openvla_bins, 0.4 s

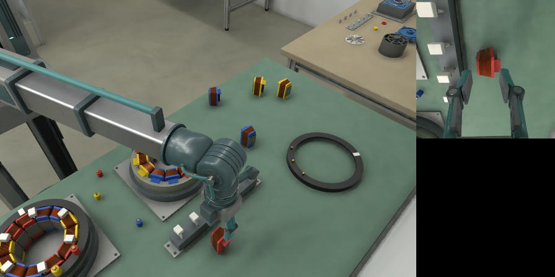R 28 201 724, 1 69 73, 71 50 -49, 41. Base. Camera 767, -1 -69 -73

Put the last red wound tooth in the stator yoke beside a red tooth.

127 132 132 128 128 128 108 128 128 128
